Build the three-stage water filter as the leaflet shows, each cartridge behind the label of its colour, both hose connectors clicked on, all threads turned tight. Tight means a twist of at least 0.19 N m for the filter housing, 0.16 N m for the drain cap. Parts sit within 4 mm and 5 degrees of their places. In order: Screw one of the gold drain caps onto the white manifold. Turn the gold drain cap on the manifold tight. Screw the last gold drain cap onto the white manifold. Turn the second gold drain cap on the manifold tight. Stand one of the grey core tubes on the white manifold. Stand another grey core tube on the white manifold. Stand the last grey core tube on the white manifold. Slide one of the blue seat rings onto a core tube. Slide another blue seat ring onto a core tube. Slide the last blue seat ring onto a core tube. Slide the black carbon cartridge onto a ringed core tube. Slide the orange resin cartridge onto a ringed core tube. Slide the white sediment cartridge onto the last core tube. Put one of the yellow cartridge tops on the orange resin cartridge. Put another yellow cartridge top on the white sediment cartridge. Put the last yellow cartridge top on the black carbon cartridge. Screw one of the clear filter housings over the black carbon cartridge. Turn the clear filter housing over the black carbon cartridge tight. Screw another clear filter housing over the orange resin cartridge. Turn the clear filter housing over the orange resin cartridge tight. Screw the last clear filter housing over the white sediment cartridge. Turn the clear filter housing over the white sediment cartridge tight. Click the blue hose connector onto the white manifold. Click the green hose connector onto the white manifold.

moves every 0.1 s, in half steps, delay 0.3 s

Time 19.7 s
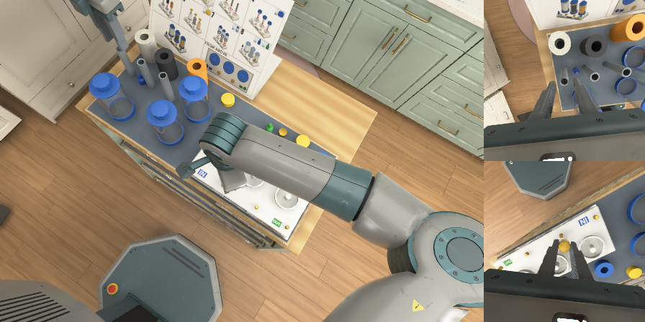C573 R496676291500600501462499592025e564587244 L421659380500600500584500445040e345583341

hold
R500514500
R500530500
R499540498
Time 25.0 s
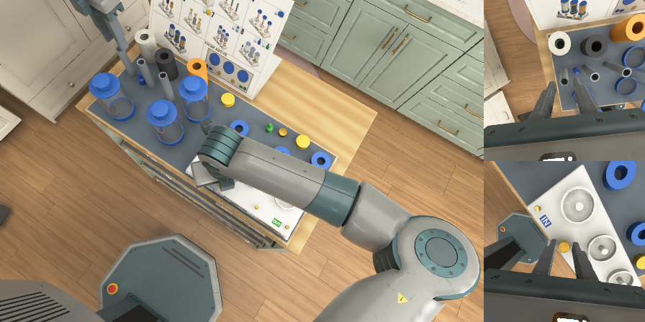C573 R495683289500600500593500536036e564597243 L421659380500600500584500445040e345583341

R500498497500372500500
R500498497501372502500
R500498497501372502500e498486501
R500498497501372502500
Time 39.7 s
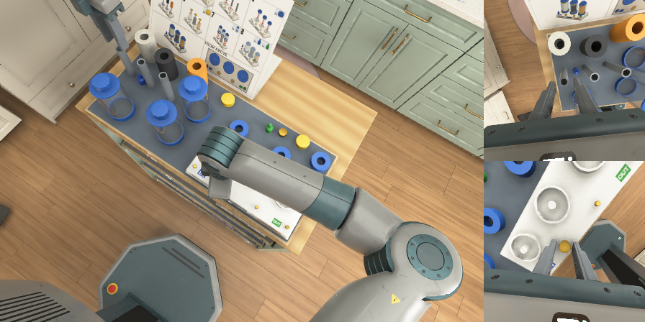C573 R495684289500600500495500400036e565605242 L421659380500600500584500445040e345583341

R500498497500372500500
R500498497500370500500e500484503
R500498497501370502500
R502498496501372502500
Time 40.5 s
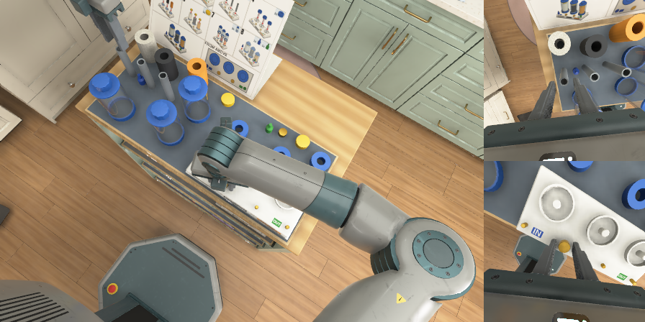C573 R495684289499600500599501489036e565599243 L421659380500600500584500445040e345583341

R500498497500370500500
R500496497500370500500
R500500497500372500500
R500498497500372500500
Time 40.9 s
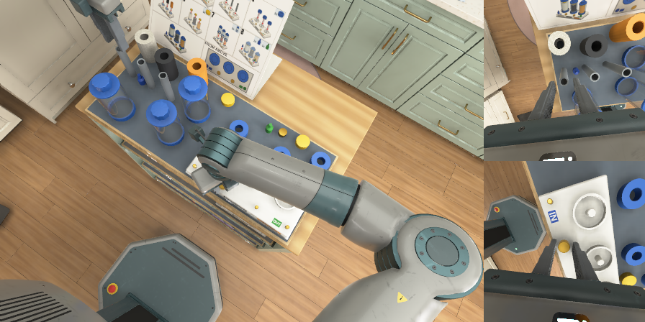C573 R495684289500600500578500562036e564596244 L421659380500600500584500445040e345584341

R500498497500372500500
R500498497500370500500
R500498497501372502500e498488501
R500498497501372502500
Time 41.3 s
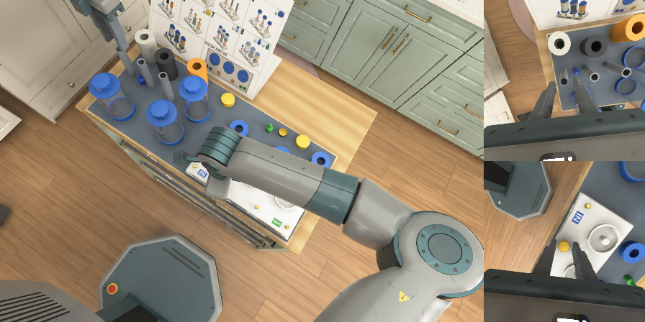C573 R495684289500600500511500599036e564594244 L421659380500600500584500445040e345583341

R500498497501372502500
R500498497502370499500
R500498497502370499500e498488504
R500498497500372500500
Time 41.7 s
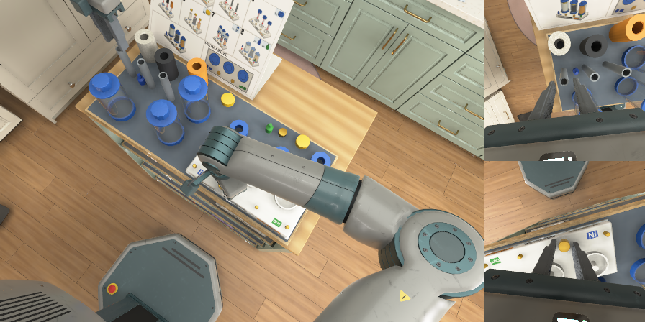C573 R495684289499600500438500578036e563592245 L421659380500600500584500445040e345583341

R500498497500372500500
R500500497501372502500
R500498497501372502500
R500496497501394502500
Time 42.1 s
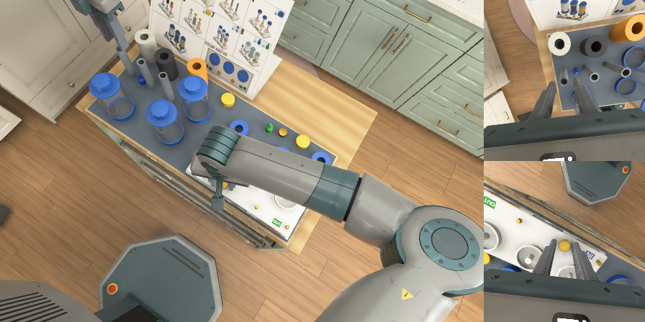C573 R495684289500600500401500511036e563589245 L421659380500600500584500445040e345582341

R502498496500436500500
hold
hold
R500498497
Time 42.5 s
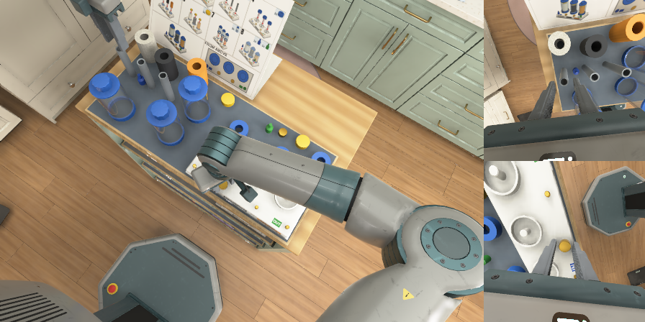C573 R495684289500600500418500443036e563588245 L421659380500600500584500445040e346582341

hold
R500498497500500500464
hold
hold
hold
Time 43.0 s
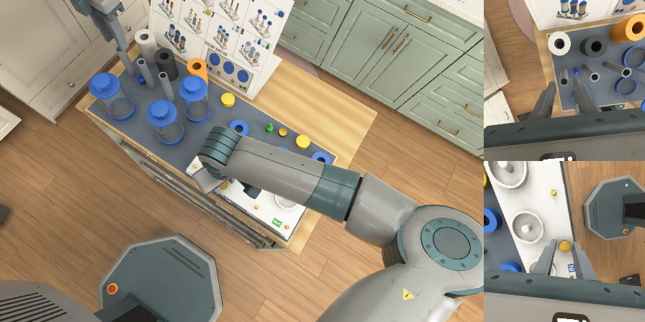C573 R495684289500600500421500439036e563588245 L421659380500600500584500445040e345582341

R502498499502524499500
R502498499502566499500
R502498499500604500500
R502498499500622500500
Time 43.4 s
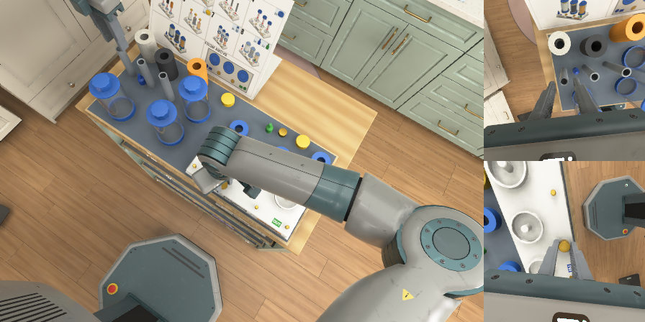C573 R495684289500600500421499439025e563588245 L421659380500600500584500445040e345582341

R502498499500628500500e502514499
R502498499502628499500
R502498499502628499500
R502498499500628500500e500510500
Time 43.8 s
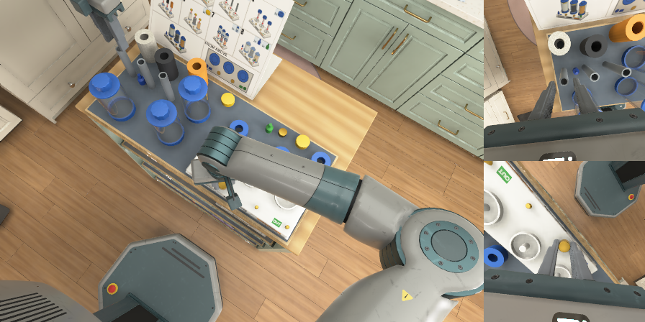C573 R495684289499600500400499494025e563590245 L421659380500600500584500445040e346582341

R502498499500630500500
R502498499500630500500
R502498499499628498500
R502498499499628498500
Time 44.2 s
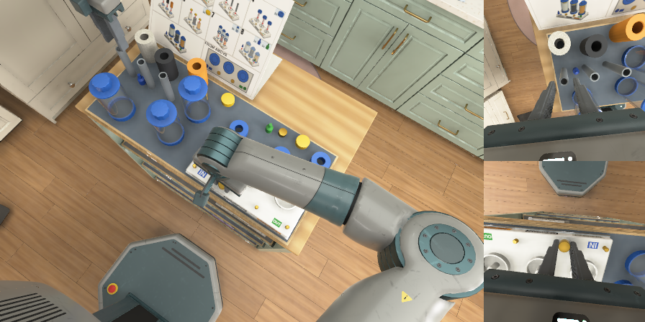C573 R495684289499600500425499566025e564593244 L421659380500600500584500445040e346582341

R502498499500628500500
R502498499500630500500e499516498
R502498499500630500500
R502498499500628500500
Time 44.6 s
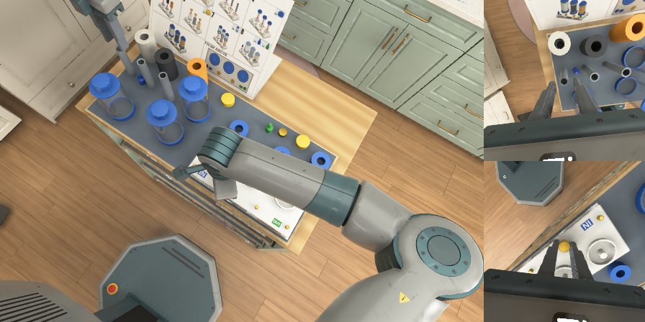C573 R495684289499600500494500600025e564595244 L421659380500600500584500445040e346582341

R502498499500628500500e498514501
R502498499500628500500
R502498499500630500500
R502498499500630500500
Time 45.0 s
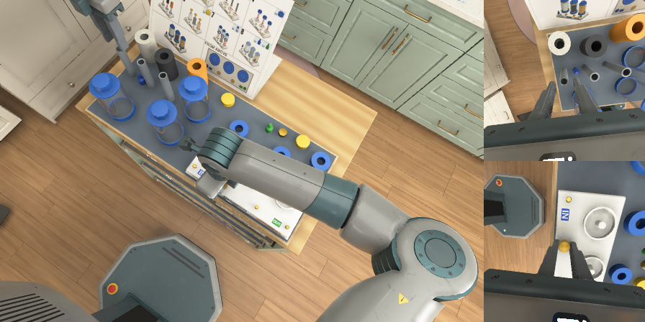C573 R495684289500600500566500575025e565598243 L421659379500600500584500445040e346581341

R502498499500628500500
R502498499500628500500
R502498499500628500500e501520494
R500500497500630500500
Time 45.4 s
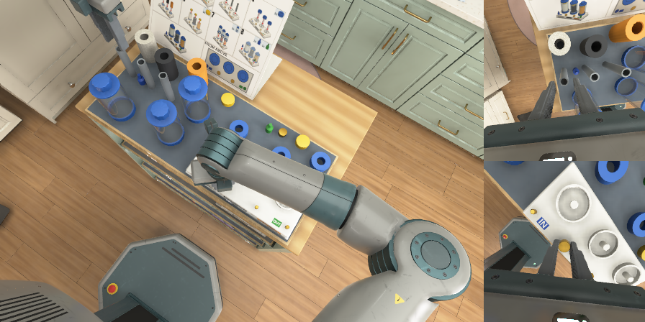C573 R495684289500600500600500506025e565601242 L421659380500600500584500445040e345583341

R500500497500630500500e500514497
R500500497500632500500
R500500497500632500500
R498500497500632500500
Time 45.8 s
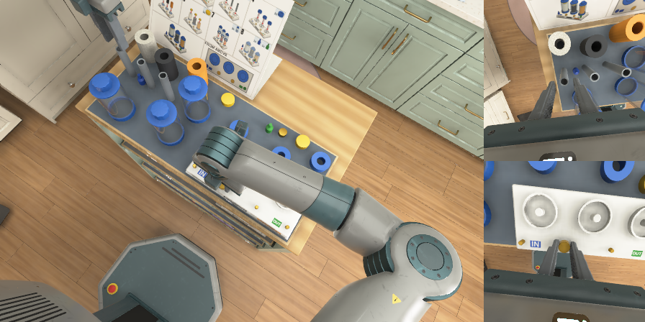C573 R495684289500600500576500435025e565605242 L421659380500600500584500445040e346582341

R499500498501606502500
R499500498501566502500
hold
hold
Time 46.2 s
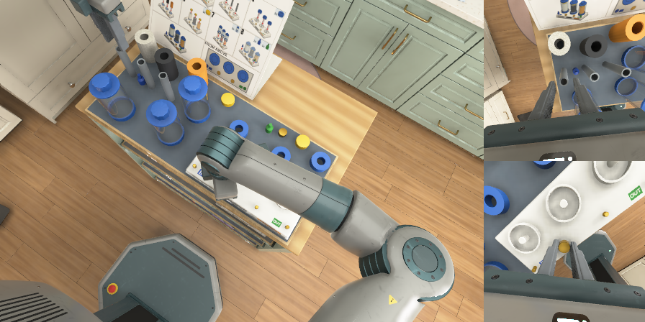C573 R495684289500600499507499400025e565608241 L421659380500600500584500445040e346582341

hold
hold
R499500498500502500515
hold
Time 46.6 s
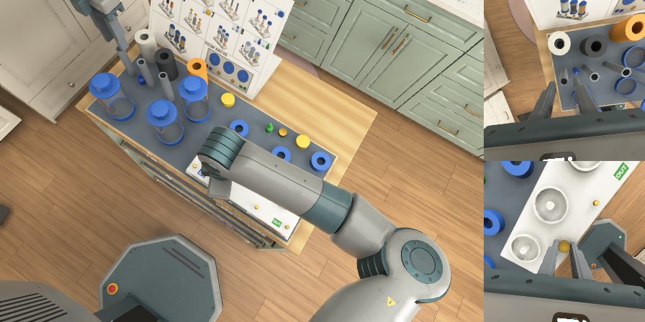C573 R495684289500600500488500401025e565610241 L421659380500600500584500445040e345582341

hold
R500498497
R503480498502496499500
R507450502502492499500
R518428514502474499500e508448501
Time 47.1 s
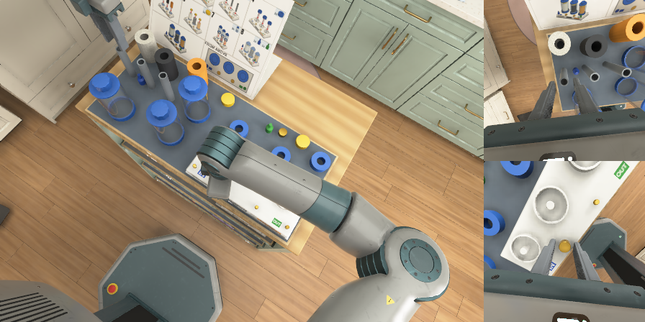C573 R495684289500600499488499401040e565611241 L421659380500600500584500445040e345582341

R533426530500448500500e508442501
R549444545500422500500e511452494
R560468555500406500500e508470494
R564486562500398500500e503482498
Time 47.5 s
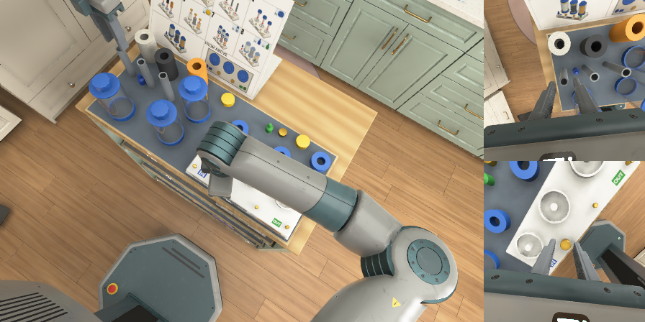C573 R496678290500600500493500400040e565606241 L421659380500600500584500445040e345582341

R567502562500394500500e498488504
R568510564500392500500
R568516564502392499500
R566520563502394499500
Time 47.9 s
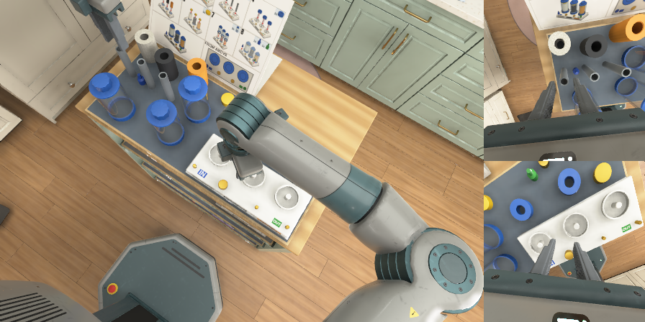C573 R505671299500600500544500410040e567599240 L421659380500600500584500445040e346582341

R566524563502394499500
R566528563502394499500
R566530563502394499500e478512524
R564532562503394500500e477512525
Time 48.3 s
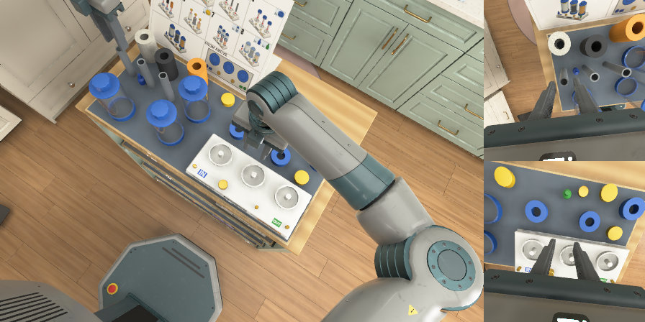C573 R517673311500600500589500455040e566599241 L421659380500600500584500445040e345582341

R563534560503396500500e472516529
R558532554502406499500e469518531
R550530545503420498500e470518530
R534520532503444498500
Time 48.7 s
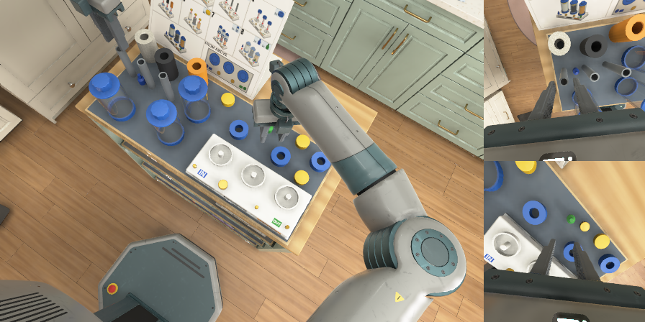C573 R529678323499600499598501517040e563601245 L421659380500600500584500445040e345582341

R519510515503470498500
hold
R502498499502498499500
R500498497
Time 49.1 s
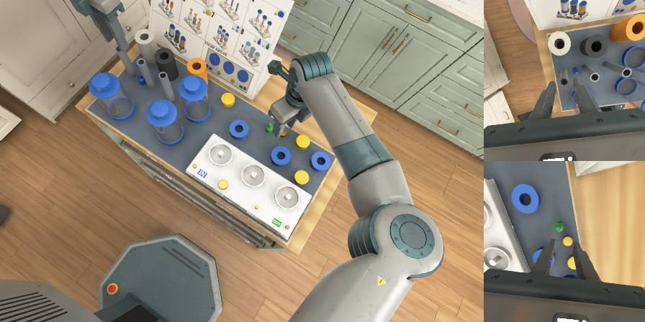C573 R538684332499600499578501563040e558604249 L421659380500600500584500445040e345582341

hold
hold
R500518497 Le507514502
R500536497
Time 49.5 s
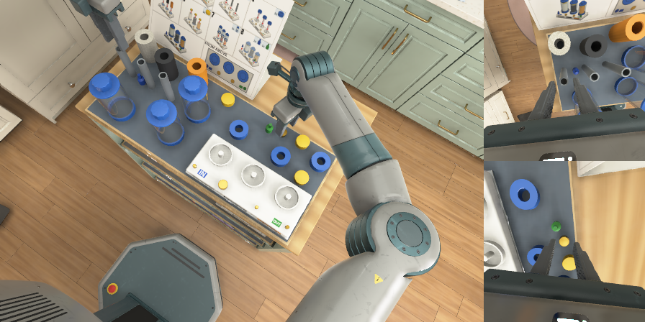C573 R539684332500600500575500567040e558604250 L421659380500600500584500445040e345582341

R499544496
R500534497
R499526496
R501518494
R500508497
